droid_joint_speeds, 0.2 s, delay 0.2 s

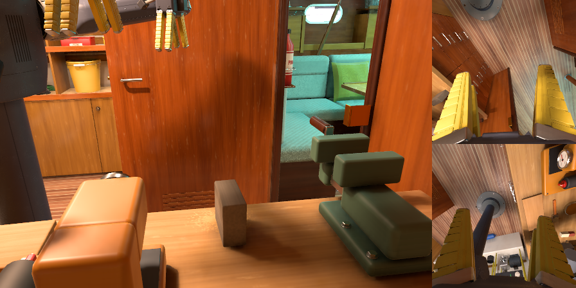R joints 118 35 -97 109 -102 112 -149, 507 -146 1236, 0 0 -100, 9 -100 0, 110. L joints 100 55 -78 124 -120 129 -149, 449 277 1178, 0 0 -100, -9 100 0, 110. Camera 922 -625 1248, -33 88 -35, 94 34 -2

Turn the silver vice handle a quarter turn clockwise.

[0.00, 0.00, 0.00, 0.00, 0.00, 0.00, 0.00, 0.00, -0.15, -0.03, 0.11, -0.19, 0.02, -0.13, 0.28, 0.06]
